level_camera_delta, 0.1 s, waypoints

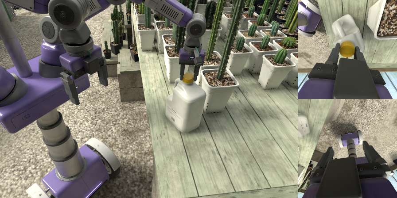R -167 375 463, 0 100 0, -62 0 -78, 94. L 169 523 735, 0 100 0, 99 0 -11, 47. Camera 793, 0 66 75, 100 0 0

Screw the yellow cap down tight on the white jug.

R502500500500500500500 L500511500500546500490
